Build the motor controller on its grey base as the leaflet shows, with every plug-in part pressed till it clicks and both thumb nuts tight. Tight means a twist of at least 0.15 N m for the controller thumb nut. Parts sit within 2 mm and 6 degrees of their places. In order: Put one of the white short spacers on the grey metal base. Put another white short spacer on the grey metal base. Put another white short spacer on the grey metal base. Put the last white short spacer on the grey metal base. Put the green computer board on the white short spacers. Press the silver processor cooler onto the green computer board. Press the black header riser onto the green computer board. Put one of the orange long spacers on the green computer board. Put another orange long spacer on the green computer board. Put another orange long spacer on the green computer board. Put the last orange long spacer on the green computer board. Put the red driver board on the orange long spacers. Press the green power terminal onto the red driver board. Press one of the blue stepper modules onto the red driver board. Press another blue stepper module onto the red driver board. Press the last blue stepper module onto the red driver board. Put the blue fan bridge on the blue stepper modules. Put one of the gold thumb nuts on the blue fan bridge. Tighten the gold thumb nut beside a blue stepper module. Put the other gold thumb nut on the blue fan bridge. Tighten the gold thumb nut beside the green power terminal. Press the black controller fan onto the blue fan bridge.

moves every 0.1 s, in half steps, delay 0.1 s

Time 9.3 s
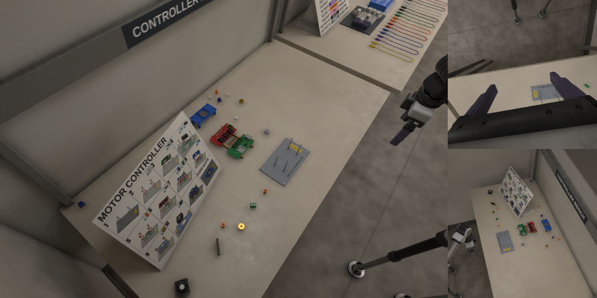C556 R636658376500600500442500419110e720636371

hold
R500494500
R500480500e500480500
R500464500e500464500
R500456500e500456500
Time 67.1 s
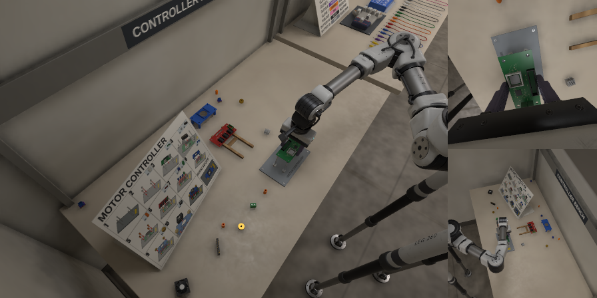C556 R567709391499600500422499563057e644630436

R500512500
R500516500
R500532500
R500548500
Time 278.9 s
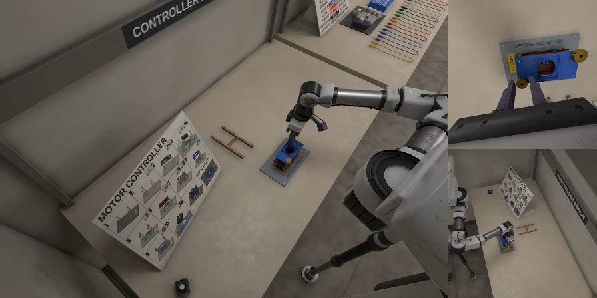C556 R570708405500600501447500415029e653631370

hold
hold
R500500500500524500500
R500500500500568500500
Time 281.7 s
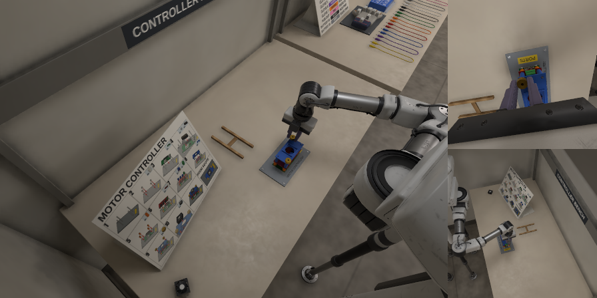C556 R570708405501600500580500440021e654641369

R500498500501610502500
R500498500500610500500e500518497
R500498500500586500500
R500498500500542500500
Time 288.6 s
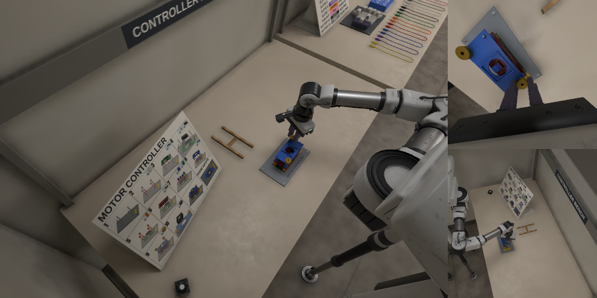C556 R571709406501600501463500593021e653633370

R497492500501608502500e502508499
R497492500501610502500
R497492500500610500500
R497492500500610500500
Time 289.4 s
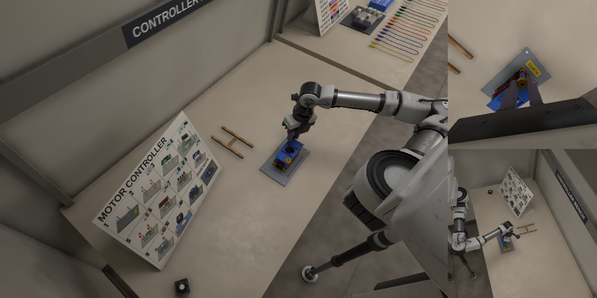C556 R571709405500600500592499538021e653636370

R498494501501610502500
R498494501503610500500
R498494501502610499500
R500494500500610500500
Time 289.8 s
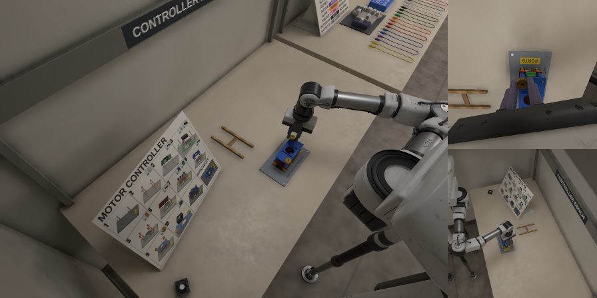C556 R571709405500600501586500449021e654639369

R499494498498612501500
R499496498500612500500e500516497
R500498500500610500500
R500498500500586500500
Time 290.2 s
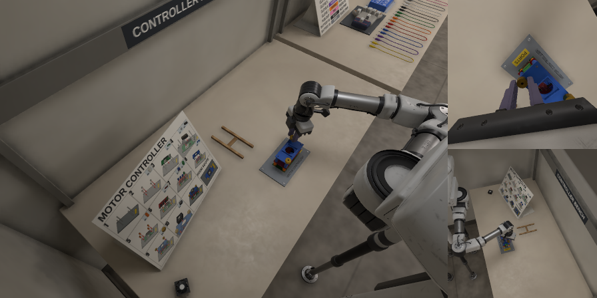C556 R570708405500600500521500402022e654641369

R500500500500542500500
hold
hold
hold
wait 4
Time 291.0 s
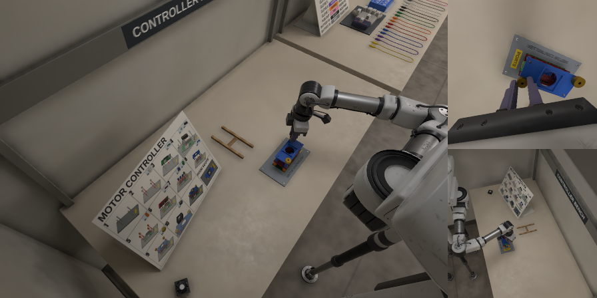C556 R570708405500600500493500400021e654642369

R500502500500502500510
R500502500500502500508
hold
hold
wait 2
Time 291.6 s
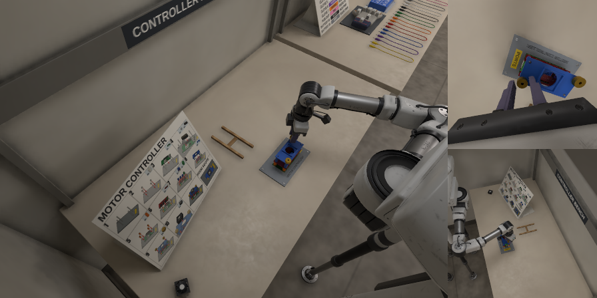C556 R570708405500600500492500400029e654642369

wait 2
R502476499500496500527
R499454496500490500500
R492448488500480500500
R483454480500468500500
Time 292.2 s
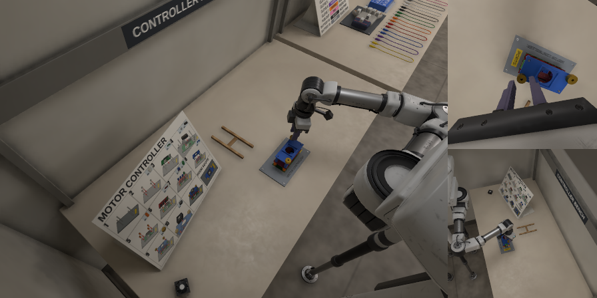C556 R570703405500600501495501400029e654639369

R474472470500462500500
R468488459500462500500
R464498455500462500500
R465502453500462500500
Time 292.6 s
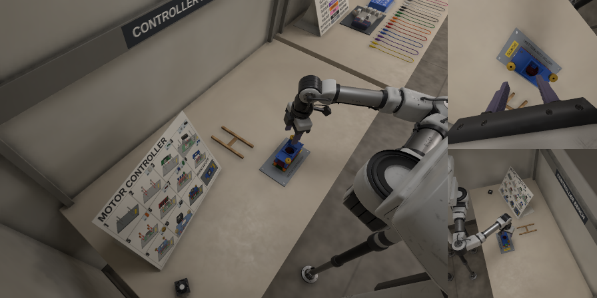C556 R564696397500600501525501403056e652636371

R465506453498462501500
R464506455497462500500
R464504455500464500500e472510526
R464504455500464500500
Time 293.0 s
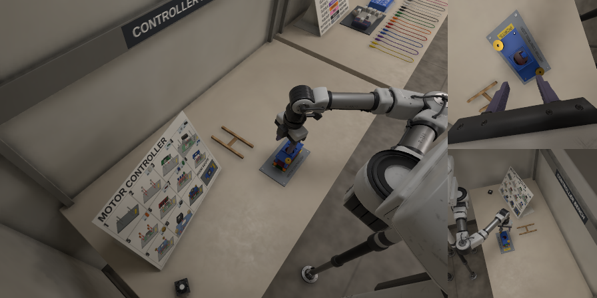C556 R557698387500600500552500414056e648636375

R464506455500462500500
R465506456500462500500
R467504455500462500500
R465504453500462500500
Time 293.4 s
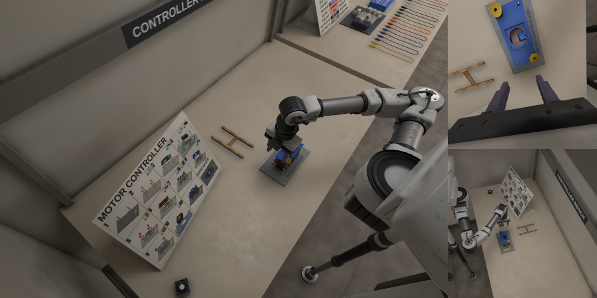C556 R549699377500600501574500432056e641637381

R464506455500462500500
R464506455498464501500
R464504455498464501500
R464504455500462500500
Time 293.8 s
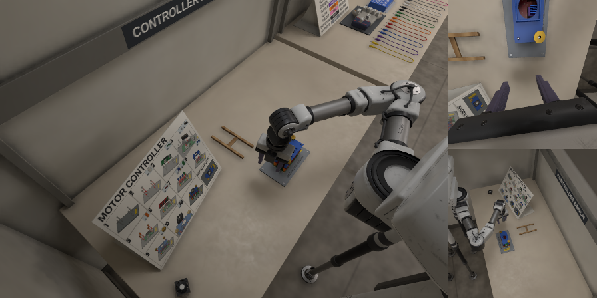C556 R541700367500600500590500456056e631637388

R464504455500462500500
R465506456500462500500
R467506455500462500500
R465504453498462501500e433510520
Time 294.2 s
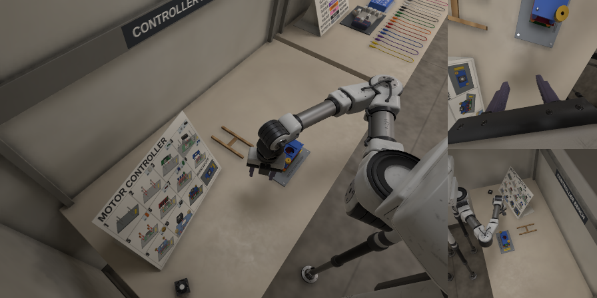C556 R534701357500600501599500484056e618637394

R464504455498464501500e435512519
R464506455500464500500e429510516
R464506455500462500500
R463504453500464500500
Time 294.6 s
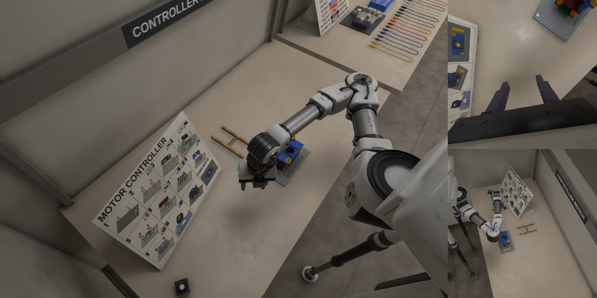C556 R527702348500600500600500508056e603639398

R455506444500474500500
R447508432500484500500
R439508423
R434508417498498501500
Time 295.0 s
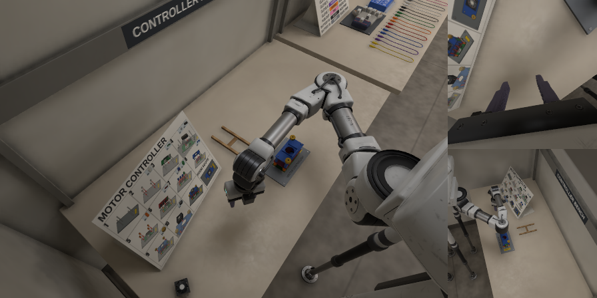C556 R517703335500600501596500529056e581640399

R433510413
R433510413
R433510415e381520450
R433508415
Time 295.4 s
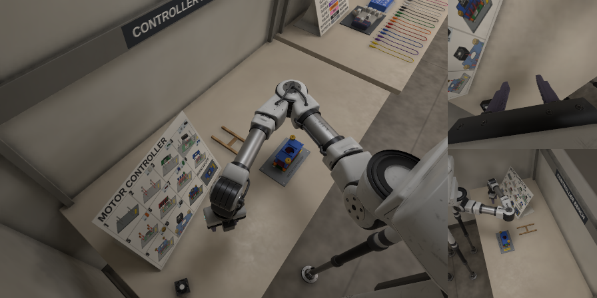C556 R501706313500600500596500530056e552643393

R432508414
R432510414
R432510414
R433512415
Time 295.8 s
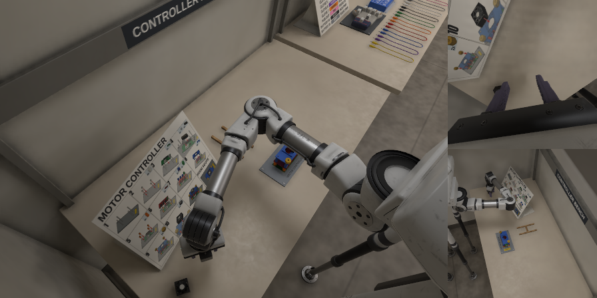C556 R487708294500600500596500530056e529646379

R434524417
R441536424
R459544449
R478544474
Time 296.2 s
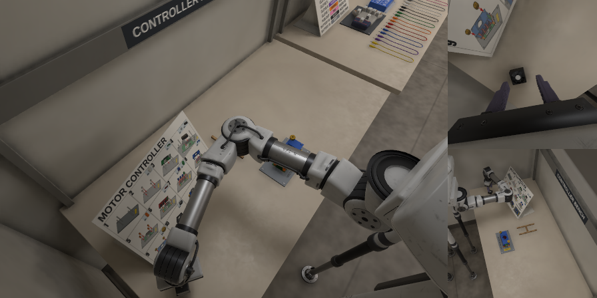C556 R474714276500600500596500530056e513649361

R492528491
R499510498
hold
R500500503
